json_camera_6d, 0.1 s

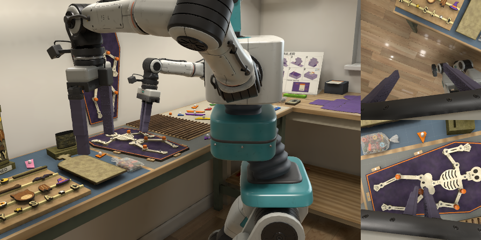R -150 36 1417, -14 98 13, -48 -19 86, 15. L -188 41 782, 4 96 27, 18 -27 95, 128. Base. Camera 478, -4 -96 -27
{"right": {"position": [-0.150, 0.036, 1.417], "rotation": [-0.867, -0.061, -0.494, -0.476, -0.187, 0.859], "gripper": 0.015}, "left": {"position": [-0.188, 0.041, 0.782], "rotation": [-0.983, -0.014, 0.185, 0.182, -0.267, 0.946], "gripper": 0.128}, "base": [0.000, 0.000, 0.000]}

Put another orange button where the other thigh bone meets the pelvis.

{"right": {"position": [-0.172, 0.054, 1.403], "rotation": [-0.876, -0.040, -0.480, -0.462, -0.216, 0.860], "gripper": 0.000}, "left": {"position": [-0.187, 0.041, 0.782], "rotation": [-0.983, -0.014, 0.185, 0.182, -0.268, 0.946], "gripper": 0.128}, "base": [0.000, 0.000, 0.000]}
